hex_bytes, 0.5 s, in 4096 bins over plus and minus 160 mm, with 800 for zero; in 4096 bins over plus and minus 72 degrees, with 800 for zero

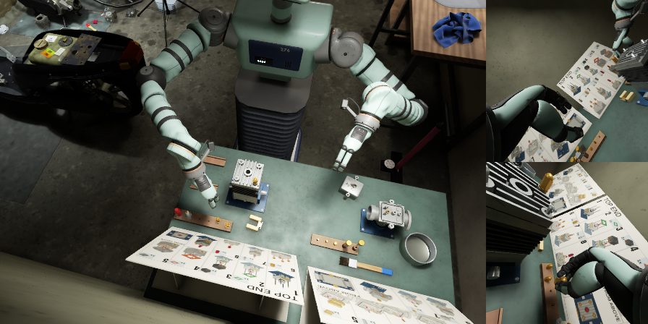R -107 844 312, 0 100 -1, 50 0 -87, 6, tips 13 28 104, 20 45 105, 5 49 105. L 264 727 373, -23 90 -37, 46 43 78, 37, tips 12 -14 105, 17 -64 105, 4 -64 106. Base. Camera 969, -1 89 46, 100 1 0

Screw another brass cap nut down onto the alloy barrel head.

B696CF3C27FE8055E9FFF8018127F58008008008017F17F48008008008008008008A3800800800800800800800800800800800800
